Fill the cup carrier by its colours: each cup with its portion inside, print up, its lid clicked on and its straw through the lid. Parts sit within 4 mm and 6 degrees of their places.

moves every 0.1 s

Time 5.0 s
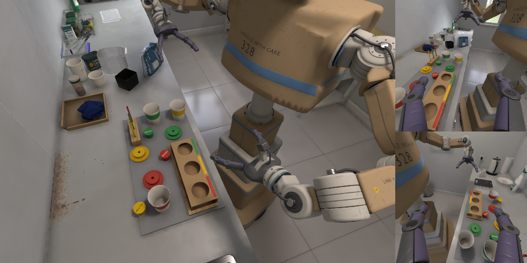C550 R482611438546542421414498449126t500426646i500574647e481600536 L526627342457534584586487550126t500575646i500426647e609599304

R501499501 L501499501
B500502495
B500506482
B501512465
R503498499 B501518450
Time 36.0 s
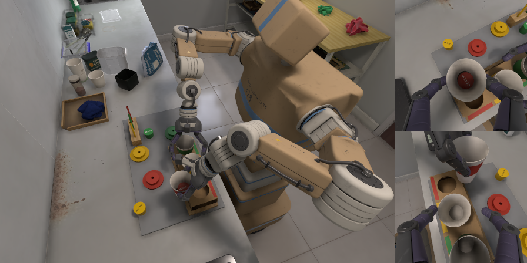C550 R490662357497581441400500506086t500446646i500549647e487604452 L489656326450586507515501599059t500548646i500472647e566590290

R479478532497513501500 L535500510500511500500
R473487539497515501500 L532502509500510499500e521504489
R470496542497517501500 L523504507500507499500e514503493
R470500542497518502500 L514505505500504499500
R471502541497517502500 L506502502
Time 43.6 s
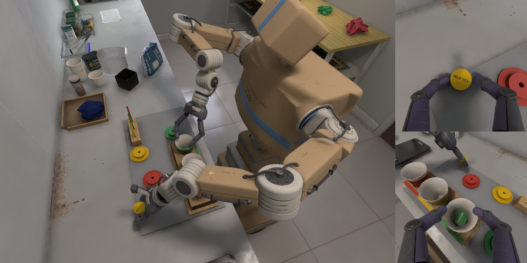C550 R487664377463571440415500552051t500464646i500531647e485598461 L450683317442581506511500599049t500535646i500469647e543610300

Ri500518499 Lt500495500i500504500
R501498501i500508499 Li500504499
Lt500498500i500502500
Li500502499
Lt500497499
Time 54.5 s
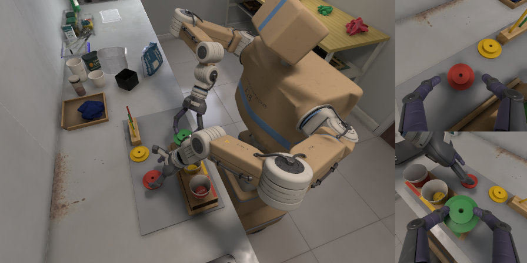C550 R487659378465574443415499552044t500470646i500530647e487594462 L461674346439578513520500598081t500549646i500451647e543602303

R504502497 L497511501
L501503501500500501500
hold
hold
hold
hold
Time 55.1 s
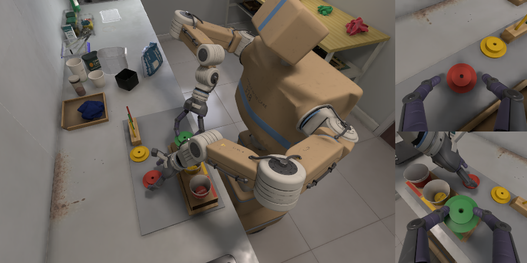C550 R487660377465574443415499552044t500470646i500530647e487595461 L460677346438578512519500598081t500549646i500451647e542604303

R501503501
R500507502
R500508502
R501508502
R501507501
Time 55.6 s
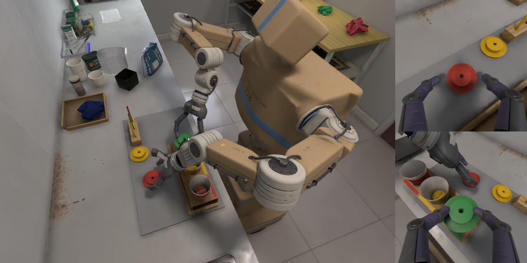C550 R487663377465574443415499552044t500470646i500530647e486597461 L460677346438578512519500598081t500549646i500451647e542604303

R501506501
R501509501
R501510501 L500499501
R501510502
hold
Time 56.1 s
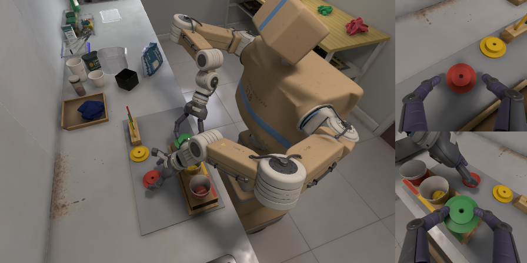C550 R487664377464573442415500552044t500470645i500531646e485599461 L460677346438578512519500598081t500549646i500451647e542604303

hold
R501506502t500503500i500495500 L498506501t500489500i500512500
R501503502t500500501i500500501 L495513502
R501501501t500498500i500502500 L494517503t500490500i500512500
R501499501t500495500i500505500 L494515503501500500500t500492500i500512500
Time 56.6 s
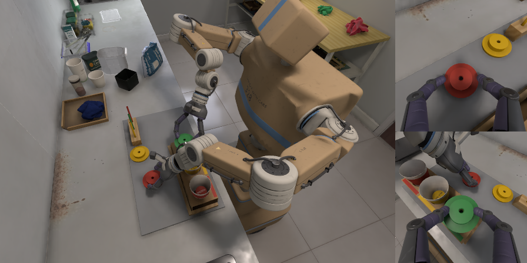C550 R487664377465574442415500552045t500469646i500531646e486598461 L458682347438578512519500598061t500539647i500462647e540608304

R501497501501500500500i500504500 L498509502t500499499i500503499
R501494502t500497500 Lt500494499i500509499
R499488503t500498500 Lt500495500i500504500
R495482506499500501500 L501499501t500495500
R482480516497502502500 Lt500499500i500501500
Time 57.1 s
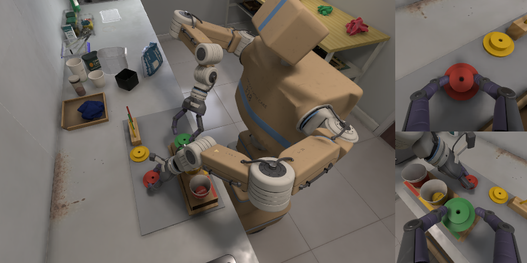C550 R485658379464573442415499552053t500465645i500535646e486596463 L457684347438578513519499598046t500532646i500469646e539610304

R470483526496503503500i500501500 Lt500497499i500505499
R462487533495503503500t500499501 Lt500496499i500508498
R461493534495503504500 Lt500494499i500509499
R460496534494504504500 Li500508499
R459497534494504504500e501519551 Lt500494499
